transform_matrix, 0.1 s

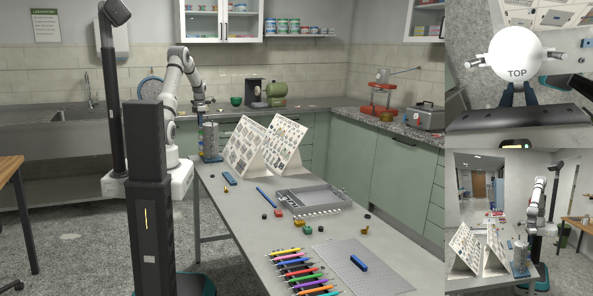R 624 -71 228, 0 0 -100, -92 -39 0, 22. Base. Camera -1371 -449 713, 95 11 -30, 12 -99 0
matrix: 0.391 -0.920 0.003 0.624 -0.920 -0.391 -0.003 -0.071 0.004 -0.001 -1.000 0.228; gripper: 0.022
base: 0.000 0.000 0.000

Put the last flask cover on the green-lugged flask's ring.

matrix: 0.391 -0.920 0.003 0.624 -0.920 -0.391 -0.004 -0.070 0.004 -0.001 -1.000 0.228; gripper: 0.036
